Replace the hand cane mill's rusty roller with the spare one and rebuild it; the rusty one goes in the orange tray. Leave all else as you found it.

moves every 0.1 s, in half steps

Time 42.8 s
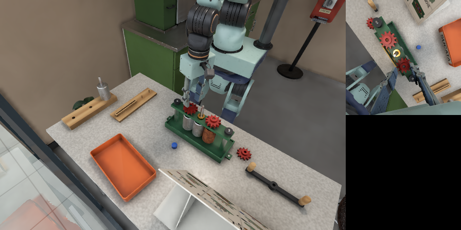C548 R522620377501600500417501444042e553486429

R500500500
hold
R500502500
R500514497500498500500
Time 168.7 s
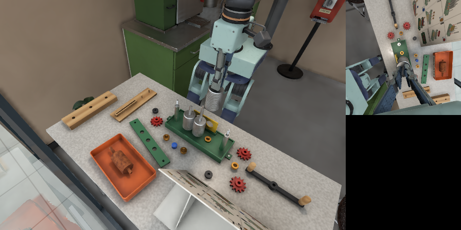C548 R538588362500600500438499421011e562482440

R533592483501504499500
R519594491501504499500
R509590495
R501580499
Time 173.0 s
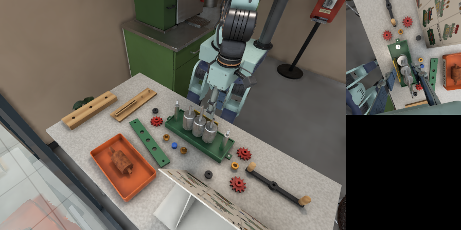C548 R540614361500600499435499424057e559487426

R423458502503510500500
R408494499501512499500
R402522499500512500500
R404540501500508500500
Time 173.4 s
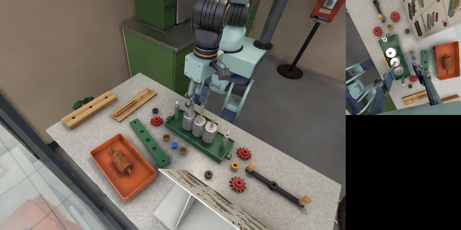C548 R521611361500600500429500430060e554488423

R406550501500508500500
R412560501500508503500
R419564500500508503500
R424568499499508501500
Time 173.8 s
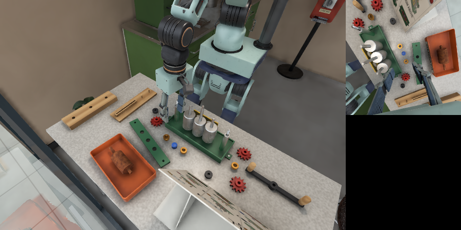C548 R502623361500600501425501434060e543496413

R425574500499506501500
R429578499499506501500
R435582499499508501500
R445586501499508501500
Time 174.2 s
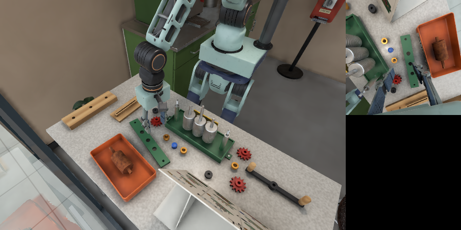C548 R486640361501600500421501438060e530508404

R455588500500506503500
R470578500500506503500
R486558499
R494530500499502501500
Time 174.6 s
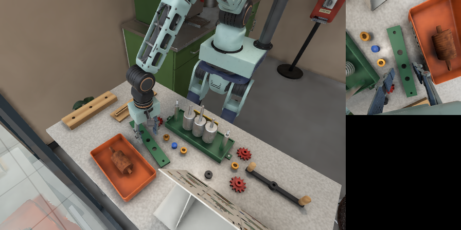C548 R479657361500600501419501442060e522520398

hold
R501500499
hold
hold
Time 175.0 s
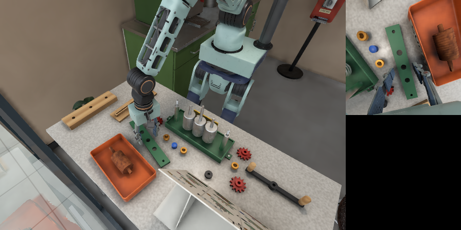C548 R479658361500600500419500442060e522520398

hold
R500516500
R500530500
R501528499
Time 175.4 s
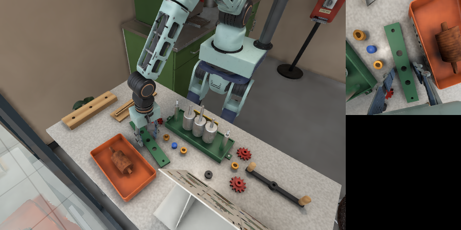C548 R479662361500600500419500442060e521523397

R500512497
R500504500
hold
hold
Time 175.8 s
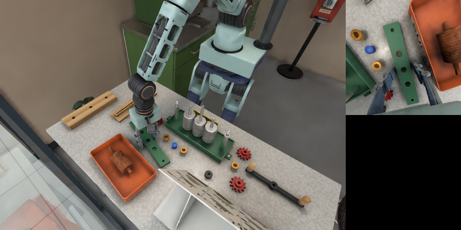C548 R479663361500600500419500442060e520524396

R500500500500500500460
R500500500500500500460
R500500500500500500460
R500500500500500500460
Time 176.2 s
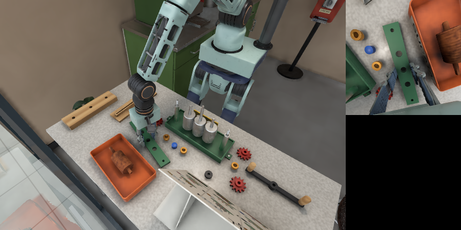C548 R479663361500600500419500442044e520524396

R500500500500500500490
R500500500500500500490
R500500500500500500490
hold
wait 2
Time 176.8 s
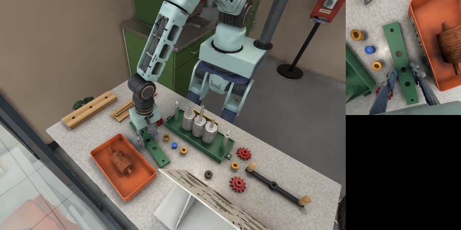C548 R479663361500600500419500442044e520524396

hold
R500490500
R503478500
R508448500499498501500
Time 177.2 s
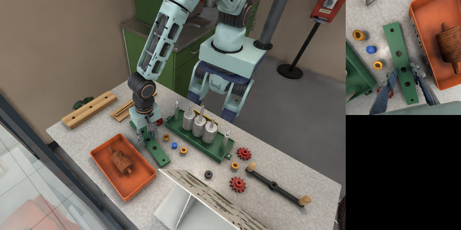C548 R479662361500600500419500442044e521523397

R518422502499494501500
R534402505500492500500e538432536
R548402508501492499500
R558406507500492500500
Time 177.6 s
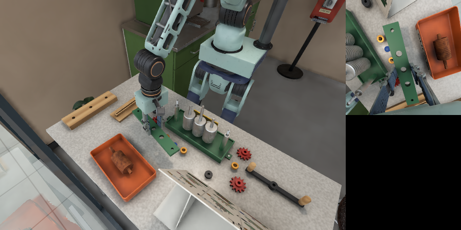C548 R488642362500600500422500437044e529509404

R565414509500492500500
R567416509501492499500
R569420511501492499500
R572424511499492499500
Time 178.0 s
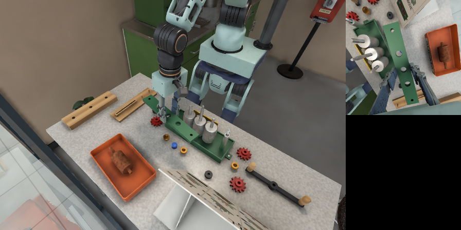C548 R502625364499600500426500433044e542496413

R577426511499492499500
R580430511501492499500
R583436511501492499500
R584448513500490500500
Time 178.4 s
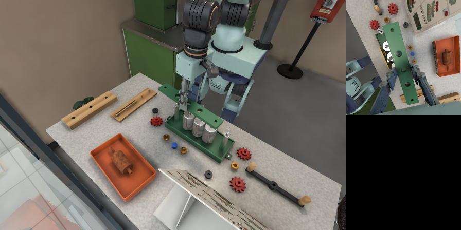C548 R520611367500600500431500428044e554487426

R581464513500488500500
R563496508501488499500
R539524505500492497500
R515540502500496497500
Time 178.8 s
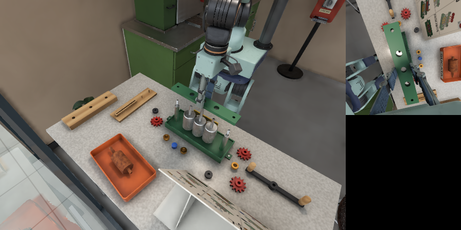C548 R532613369500600500436500423044e559485431

R504540502500498500500
R500534500
R500526500
R500512500
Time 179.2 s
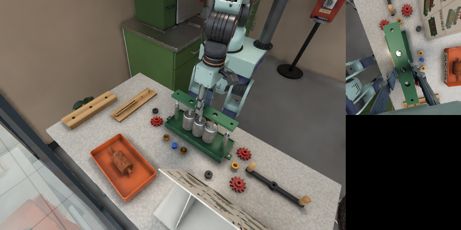C548 R532620369500600500437500423044e557487425

hold
R500494500
hold
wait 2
R500498503
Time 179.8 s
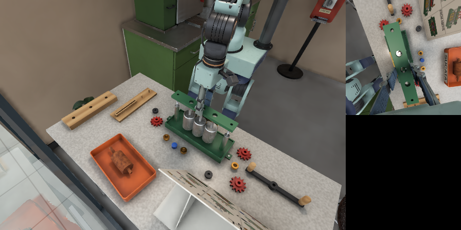C548 R532621368500600500436500423044e557487425

R500504503
R500512500
R500518500
R500518500
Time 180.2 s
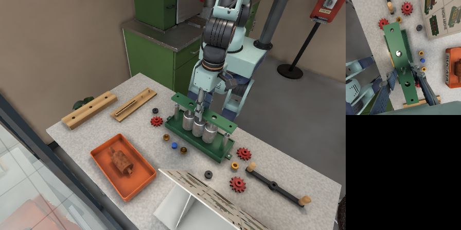C548 R532624369500600500436500423044e556488422

R501512501
R500504500
hold
hold
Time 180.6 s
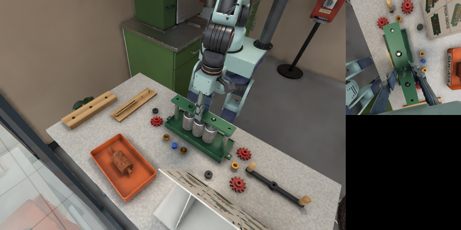C548 R532627369500600500437500423044e555489420

hold
R500510500
R500526500
R501530501
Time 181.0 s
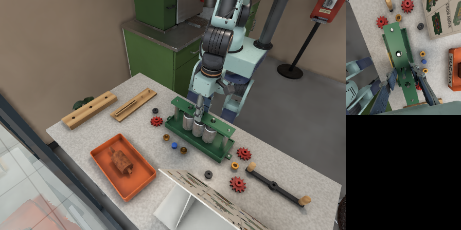C548 R532631369500600500437500423044e554491418

R501520501
R501508501
hold
hold
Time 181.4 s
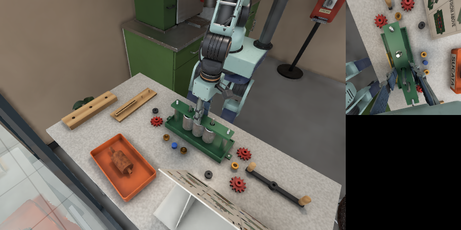C548 R532634369500600500436500423044e554492415

R500504500500500500516
hold
hold
hold
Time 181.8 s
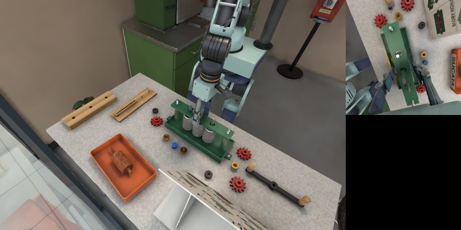C548 R532634368500600500436500423060e553492415

hold
hold
R501488501
R501464501
R500444500
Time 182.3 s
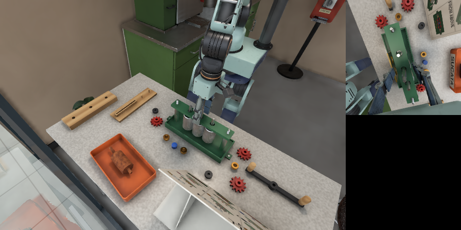C548 R532631369500600500436500423060e554491418

R500432500
R500432500
R500436500
R500444492500482500484
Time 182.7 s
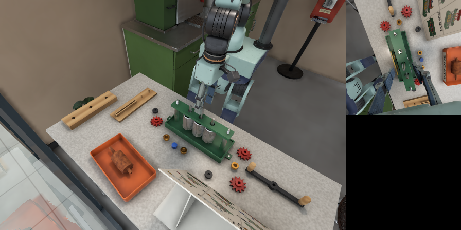C548 R532618369500600500436500423060e558486428

R503456476500454500500
R507476448501428501500
R511502417503414500500
R515528400503412500500
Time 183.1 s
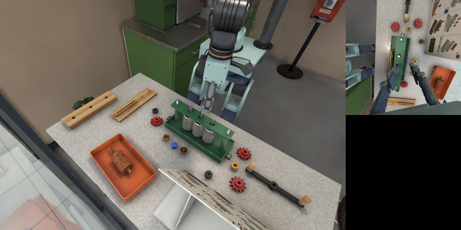C548 R534610358500600500480500402044e557487424

R514546399500418500500
R513560407497426500500
R511572417497432500500e464558422
R510582424499436501500e464564424
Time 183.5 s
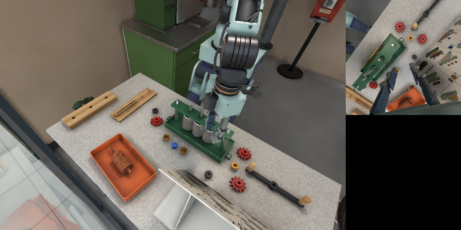C548 R537623338500600501537501407044e550499406

R508590434497442500500
R508598447497446500500
R505604461497450500500
R504596475499458501500
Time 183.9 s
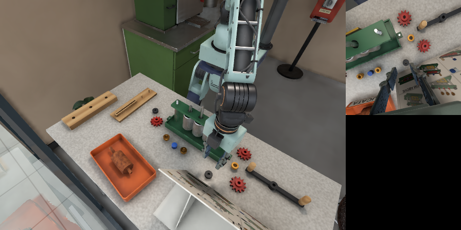C548 R538641327500600501568501427044e544515391

R501582486499468501500
R502552493497482500500
R500522500497494500500
hold
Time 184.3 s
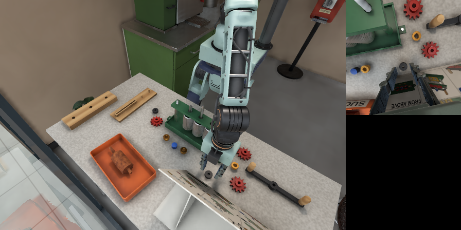C548 R539656324500600501581500442044e542523385

hold
R500500500500500500500
R500514500
R500538500
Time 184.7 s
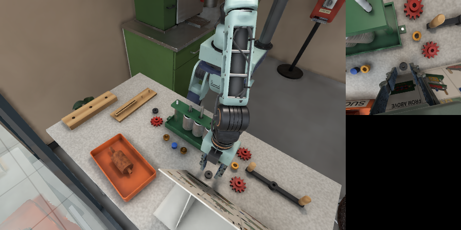C548 R539657324500600500582500442044e542523385

R497544500
R497526500
R500508500
hold
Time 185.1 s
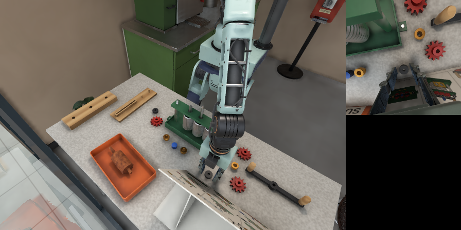C548 R538663324500600500582500442044e542527383

hold
hold
R500500500500500500460
R500500500500500500460
R500500500500500500460
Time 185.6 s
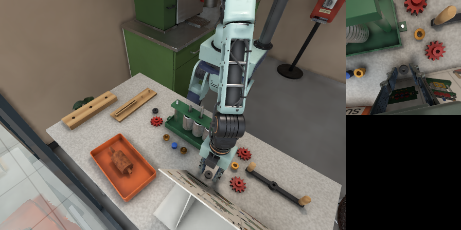C548 R539663324500600500582500442041e542527383

R500500500500500500463
hold
hold
hold
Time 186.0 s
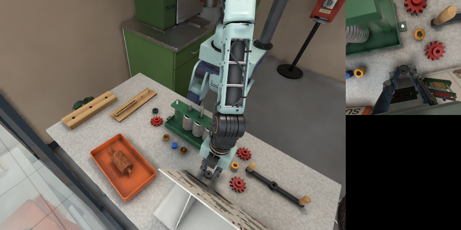C548 R539663324500600500582500442028e542527383

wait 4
R499500499
hold
hold
hold
R500492500
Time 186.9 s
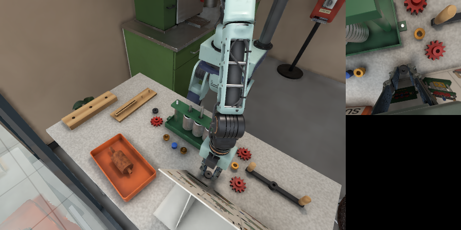C548 R538663324500600500582500442028e542527382

R501480501500496500500
R501460501500478500500
R503442503500454500500
R505424509500426500500
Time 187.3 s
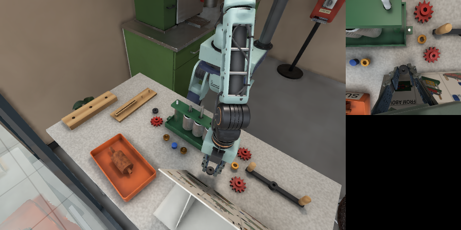C548 R539655324500600500590500457028e541522386

R509412516501406501500
R513414523503398500500
R516424526503394500500
R518434529503392500500
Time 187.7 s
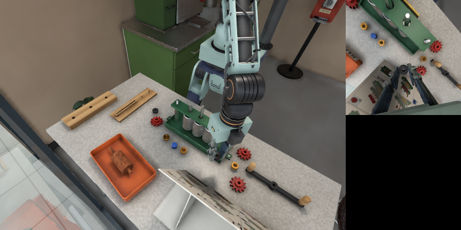C548 R542635329500600500591500541028e536511397

R520442531503390500500
R521452532501392499500e472478544
R522458534500392500500e472480541
R521464535501392501500e475484538
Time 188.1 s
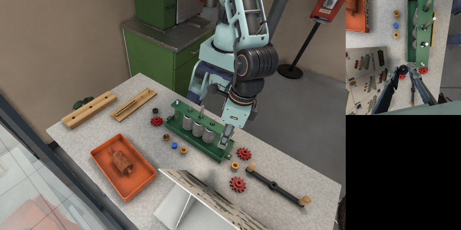C548 R546625336500600499542501591028e531505407

R521470535503394500500
R521480532503394500500
R521484532501392499500
R520490531501392499500
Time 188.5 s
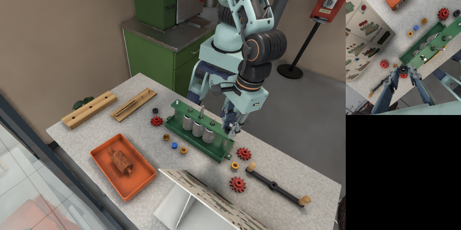C548 R550620343500600500463500593028e526503414

R518498529501392501500
R517506525501392501500
R513510521501394499500
R508518515501402499500e456532499
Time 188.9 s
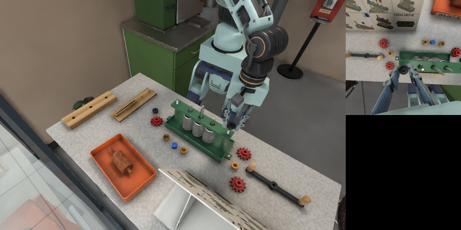C548 R554621349500600500404500528028e519506417

R505522509501416499500e462534494
R504514504500450500500e479522495
R501504501
hold
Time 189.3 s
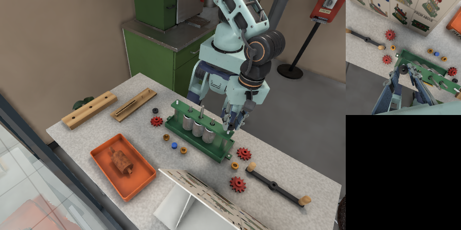C548 R555623350500600500400500497028e514511416

R500500500500500500500
hold
R500500500
R499504499
R499510499
